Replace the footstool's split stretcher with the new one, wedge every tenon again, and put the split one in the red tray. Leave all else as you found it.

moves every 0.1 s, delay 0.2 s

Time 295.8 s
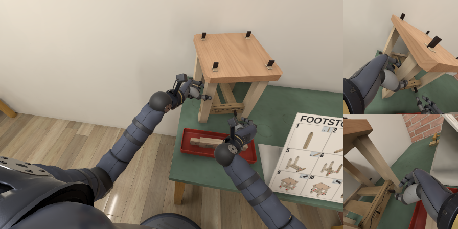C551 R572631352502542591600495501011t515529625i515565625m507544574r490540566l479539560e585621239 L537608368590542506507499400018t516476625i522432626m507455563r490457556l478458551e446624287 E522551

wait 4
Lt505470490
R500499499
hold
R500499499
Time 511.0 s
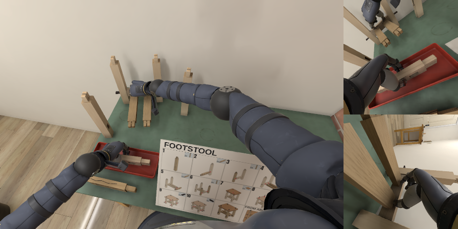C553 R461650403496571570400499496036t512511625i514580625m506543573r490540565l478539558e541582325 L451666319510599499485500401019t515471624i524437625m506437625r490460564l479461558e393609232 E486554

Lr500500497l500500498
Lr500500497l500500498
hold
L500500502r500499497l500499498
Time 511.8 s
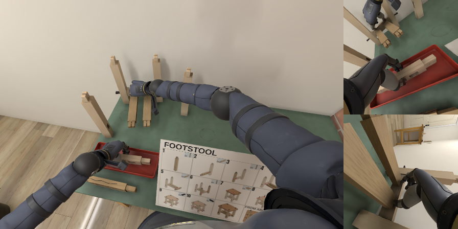C553 R461650403496571570400499496036t512511625i514580625m506543573r490540565l478539558e541582325 L451663319510599499485501401018t515471624i523437625m506438625r490459557l478459552e393609232 E486554

L519486525501495500500
L520492530501495500500r499499499
L518498533501494500500
L515500535501492500500e524508528
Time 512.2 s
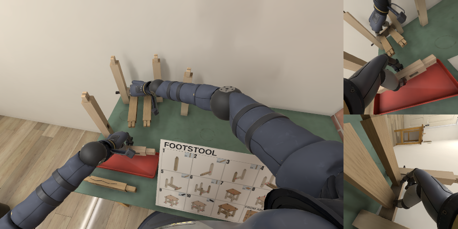C553 R461650403496571570400499496036t512511625i514580625m506543573r490540565l478539558e541582325 L457655326510599501491502400018t515471624i523437625m506438625r490458557l478458551e397612238 E486554

L513500535501492500500
L511500534501492500500
L507501528501495500500
L502501520501498500500
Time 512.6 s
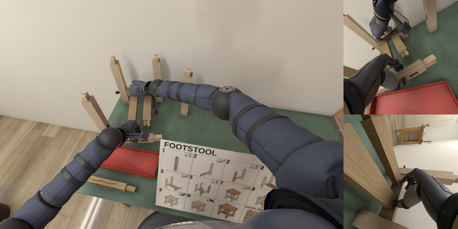C553 R461650403496571570400499496036t512511625i514580625m506543573r490540565l478539558e541582325 L464655340510599503502503400018t515470624i523437625m506437625r489458556l478458551e408616250 E486554

L499501511
hold
hold
hold
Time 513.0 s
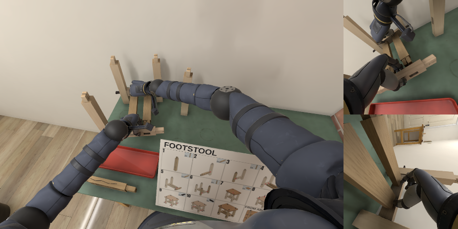C553 R461650403496571570400499496036t512511625i514580625m506543573r490540565l478539558e541582325 L465655347510599505506504400018t515470624i523437625m506438625r489458556l478458551e413616256 E486554

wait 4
L499501503
L499500505499502500500
L499500506
L499500507
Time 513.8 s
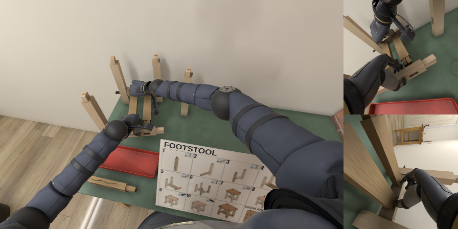C553 R461650403496571570400499496036t512511625i514580625m506543573r490540565l478539558e541582325 L465655347510599505505504400018t515470624i523437625m506438625r489458556l478458551e413616256 E486554

L499501507
L499501508
L499501508
L499500508499501499500
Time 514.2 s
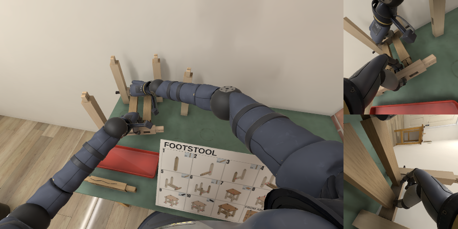C553 R461650403496571570400499496036t512511625i514580625m506543573r490540565l478539558e541582325 L465654349510599504504504400018t515470624i523437625m506438625r489458556l478458551e413615258 E486554

L498500507
L498500508
L498500509t501473490m500511495
L499501502500500500500
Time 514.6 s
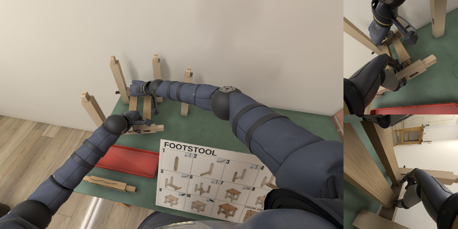C553 R461650403496571570400499496036t512511625i514580625m506543573r490540565l478539558e541582325 L465654351511599503503503400018t515472624i523439625m506439625r489458556l478458551e414615259 E486554

R501511499
Lt502470489i499510496
hold
hold
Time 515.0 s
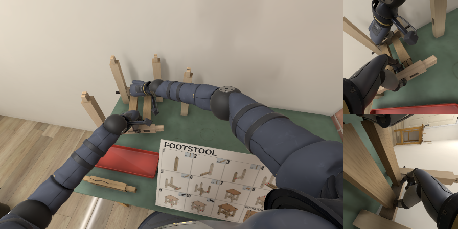C553 R461650403496571571400499496036t512511624i513580625m506543573r490540565l478539558e541582325 L464654351511599503503503400018t515472624i523439625m507439625r489458556l478458551e414615259 E486554

Lt502472490
hold
L500500500
L500498498500499501500
L500498497
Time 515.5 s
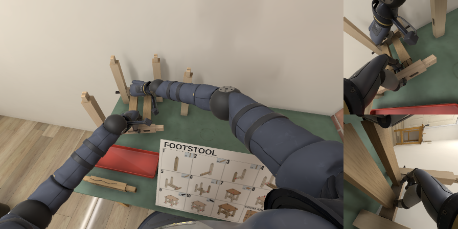C553 R461650403496571571400499496036t511511624i513580625m506543573r490540565l478539558e540582325 L464654351511599503503503400018t515472624i524438625m507438625r489458556l478458551e414615259 E486554

L501498496499499500500
L500499497
hold
hold
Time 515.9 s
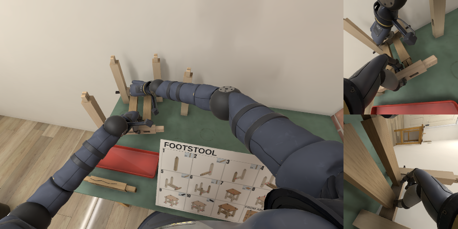C553 R461650403496571571400499496036t511511624i513580625m506543573r490540565l478539558e540582325 L465653349510599503504503400018t515471624i524438625m507438625r489458556l478458551e413615258 E486554

hold
L500501504499499501500
L501500506499497501500
L500500507499497501500
L499501507
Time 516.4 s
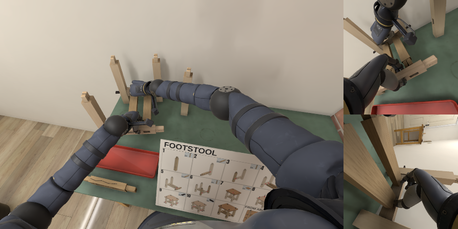C553 R461650403496571571400499496036t511511624i513580625m506543573r490540565l478539558e541582325 L465652349509600503506502400018t515471624i524438625m507438625r489458556l478458551e414615259 E486554

L499501508
L499501508
L499501508
L499501508
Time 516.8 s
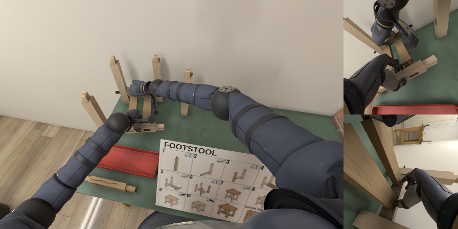C553 R461650403496571571400499496036t511511624i513580625m506543573r490540565l478539558e541582325 L465652351508600502508502400018t515471624i524438625m507438625r489458556l478458551e416615261 E486554

R502511498 L499501501
Ri502502500
Lt503471489
hold
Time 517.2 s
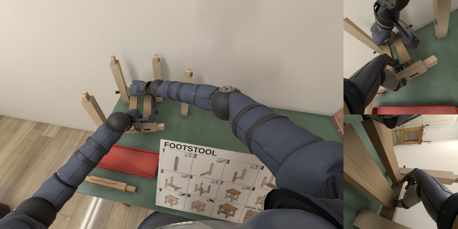C553 R461650403496571571400499496036t511511624i513581625m506543573r490540565l478539558e541582325 L465652351508600502508502400018t515472624i524439625m507438625r489458556l478458551e416615261 E486554

hold
hold
L499501500
L499502498501500500500
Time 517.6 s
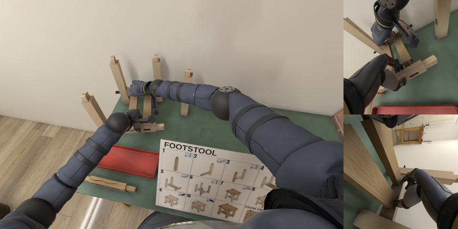C553 R461650403497571571400499496036t511512624i513581625m506543573r490540565l478539558e541582325 L465652351508600502508502400018t515471624i524438625m507438625r489458556l478458551e416615261 E486554

L499504496t504473490m498513494
L500504496
R502511498
hold
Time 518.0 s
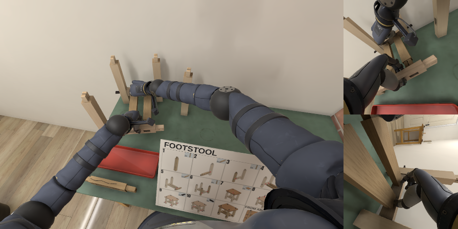C553 R461650403497571571400499496036t511511624i513581625m506543573r490540565l478539558e541582325 L465653350508600504508503400018t515471624i524438625m506438625r489458556l478458551e415615259 E486554

hold
L499501503500501499500m500512495
L499501505500503499500
L499501507499503499500
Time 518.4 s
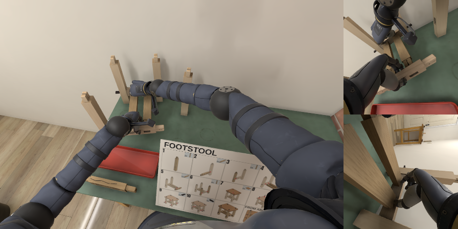C553 R461650403496571571400499496036t511511624i513581625m506543573r490540565l478539558e541582325 L465653349508600504508503400018t515471624i524438625m505438625r489458556l478458551e415616258 E486554

L499502508
L500501508
L499501507
L499500507
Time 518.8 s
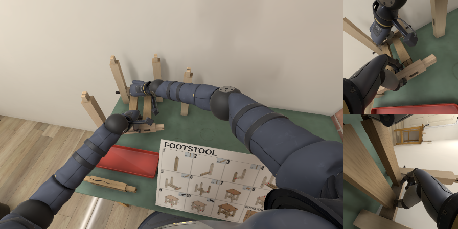C553 R461650403496571571400499496036t511511624i513581625m506543573r490540565l478539558e541582325 L465653351510599503504502400018t515471624i524438625m505438625r489458556l478458551e415615260 E486554

L499500508
L500500508
L500500507t501473490
L499500507
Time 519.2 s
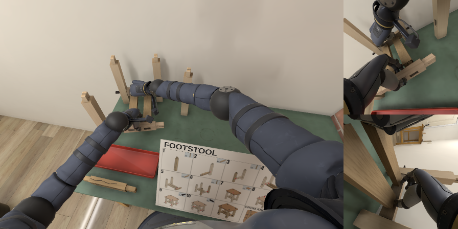C553 R461650403496571571400499496036t511511624i513581625m506543573r490540565l478539558e541582325 L465653353510599503505502400018t516471624i524438625m505438625r489458556l478458551e415614261 E486554

L499500507
L499500508
L499500508
L499500507
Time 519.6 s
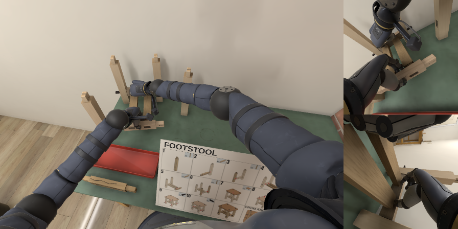C553 R461650403496571571400499496036t511511624i513581625m506543573r490540565l478539558e541582325 L465653355510599503504502400018t515471624i523438625m505438625r489458556l478458551e416614263 E486554

L500500507499500500500
L500500507
L499500507
L499500506
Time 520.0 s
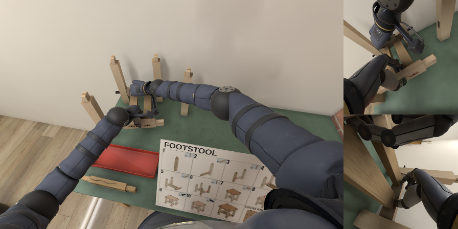C553 R461650403496571571400499496036t511511624i513581625m506543573r490540565l478539558e541582325 L465653358510600502504502400018t515471624i523438625m505438625r489458556l478458551e417613265 E486554

hold
L499501501
hold
L499501502
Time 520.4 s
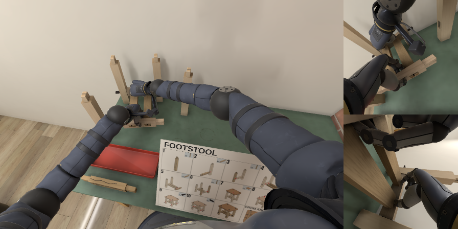C553 R461650403496571571400499496036t511512624i513581625m506543573r490540565l478539558e541582325 L465653359510600502504501400018t515472624i523438625m505439625r489458556l478458551e418613266 E486554

hold
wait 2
R502510497 L499500502
R502508497
R501506497
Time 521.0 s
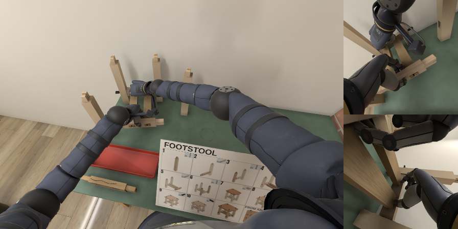C553 R461650403496571571400499496036t511512624i513581625m506543573r490540565l478539558e541582325 L465653358510600502505502400018t515472624i523438625m505438625r489458556l478458551e417613265 E486554

R501505497
R501501494t504499500
R501496492t504498500i502502501m500500501r500500502l501500501
R503488491t504498500i502501501
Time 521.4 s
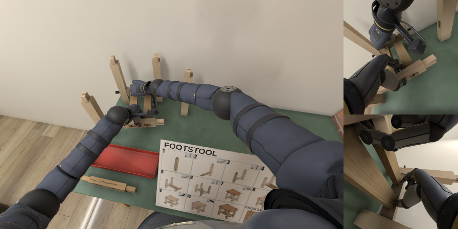C554 R461650402497571570400500496036t512512625i513582625m506543573r490540565l478539558e542582325 L465653358510600502504501400018t515472624i523438625m505439625r489458556l478458551e417613265 E486554

R505479491t502499500i501501500m500500501r500500501 L500499501
R507474491t500500499
R507474492t499500500
R504483496i499500500
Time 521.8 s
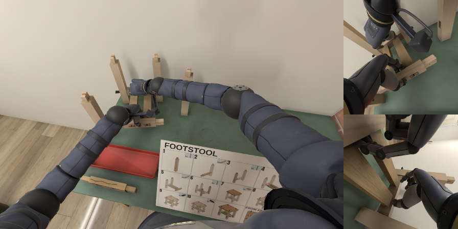C554 R463644398497572570400500496039t516510625i516584626m506543574r490540566l479539559e549582325 L465653358510600502504501400018t515472624i523438625m505438625r489458556l478458551e417613264 E486554

hold
R500500500
hold
hold
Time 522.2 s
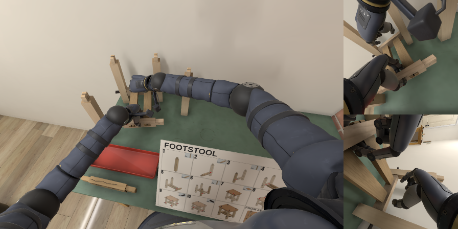C554 R464638397497572570400500496039t515510625i515584626m506543574r490540566l479539559e555580327 L465653358510600502504502400018t515472624i523438625m505438625r489458556l478458551e417613265 E486554

Lt501472489m500511495
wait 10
Rt500498500i501503500m500500503
Rt500492501i503510501m499504521
Rt500484500i505516500m498526543
Rt500481498i507515499m499549545
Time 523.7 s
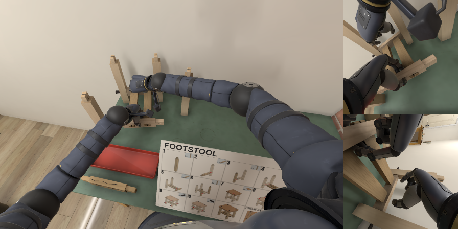C554 R465638397497572570400500496040t515509625i515585626m506543576r490540566l479539559e555580326 L465653358510600502505502400018t515471624i523438625m506438625r489458556l478458551e417613265 E486554

Rt500486498i506510499m501557530
Ri504507498m502534509
Ri502504499m501520500
hold
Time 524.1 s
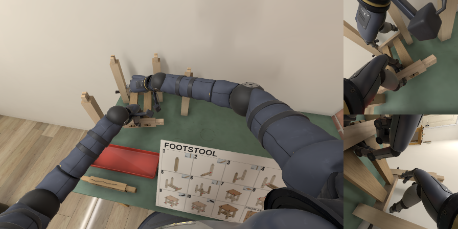C554 R465638397497572570400500496095t515489623i523603625m505595626r490540566l479539559e555580327 L465653358510600502505502400018t515471624i523438625m506438625r489458556l478458551e417613264 E486554

Rm500506500
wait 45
Lt502472489i499510497
hold
hold
hold
hold
hold
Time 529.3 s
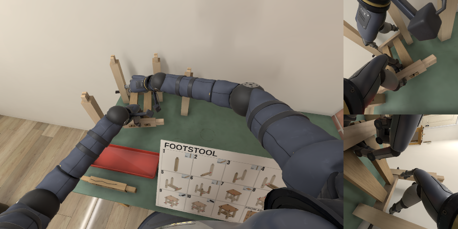C554 R465638397497572570400500496096t515488623i524606624m506607625r490540566l479539559e555580327 L465653358510600502505502400018t515471624i524438625m506438625r489458556l478458551e418613264 E486554

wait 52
Lt503472489
hold
hold
hold
hold
hold
hold
hold
hold
hold
hold
hold
hold
hold
hold
hold
hold
hold
hold
hold
hold
hold
hold
hold
hold
hold
hold
hold
hold
hold
hold
hold
hold
hold
hold
hold
hold
hold
hold
hold
hold
hold
hold
hold
hold
hold
hold
hold
Lt502472489i498511496m500510496
hold
hold
hold
hold
hold
hold
hold
hold
hold
hold
hold
hold
hold
hold
hold
hold
hold
hold
hold
hold
hold
hold
hold
hold
hold
hold
hold
hold
hold
hold
hold
hold
hold
hold
hold
hold
hold
Li499511497m499511496
hold
hold
hold
hold
hold
hold
hold
hold
hold
R510490498498498501500t500511501i500490501m500493500
R520478497496497502500t500516501i500485501m500488500e527479508
R530469498495497503500i500486501m500488500e537472508
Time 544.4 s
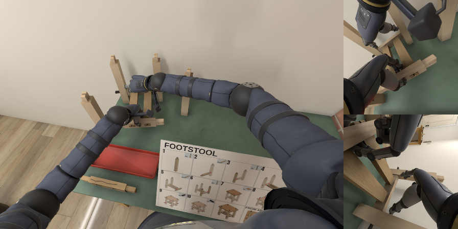C554 R465638396497572569400500495096t515488623i524606624m506606625r490540566l479539559e555580327 L465653358510600502505502400018t515471624i524438625m506438626r489458556l478458551e418613264 E486554

R533464497494498504500t500512500i500488500m500488500
R535461497492501504500i500489500m500488500
R534459498491504504500t500508500i500496500m500488500
R533458499490507504500i500496500m500495500
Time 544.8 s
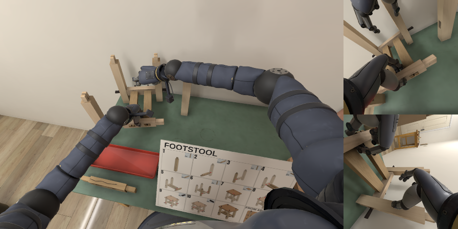C554 R477624395491577564400495492068t515506624i524587626m506591625r490540566l479539559e569570329 L465653358510600502505502400018t515471624i524438625m506438626r489458556l478458551e417613264 E486554

R531459500489511505500t500501500i500499500m501500500
R526464502490514505500t500507500i500495500m500498500r500500499l500500499e521481496
R521471502491515504500t500501500i500499500r500499500l500500501
R515477502492516504500t500507500i500497500m500496500r500500499l500500499
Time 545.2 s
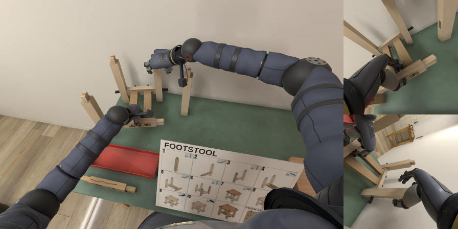C554 R491607394493584553401488506057t515512624i524582626m506584625r490540566l479539559e584562327 L465653358510600502505502400018t515471624i524438625m506438626r489458556l478458551e417613264 E486554

R512482503492517504500t500497500i500501500m500499500r500500501l500500501
R509486503493517504500
R507488503494517503500t500496500
R505490502494517503500
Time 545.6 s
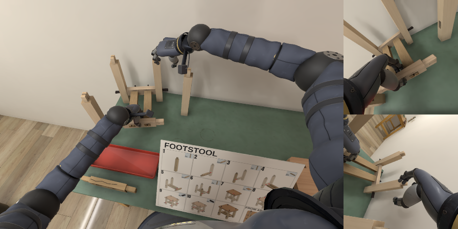C554 R498598395500590543408483534052t515514624i524581626m506581625r490540566l479539560e589556326 L465653358510600502505502400019t515471624i524438625m506438626r489458556l478458551e418613264 E486554

R504493502494517504500
R503495502494517504500
R502498502494517504500
R501499502495517504500e493499503
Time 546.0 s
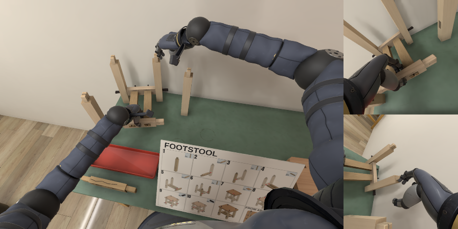C554 R500595396504594535418483555054t515512624i524581626m506581625r490540566l479539560e588556327 L465653358510600502505502400018t515471624i524438625m506438626r489458556l478458551e418613264 E486554

R500501502496517504500
R499502501496518503500
R499505500496518503500
R499506501496518503500
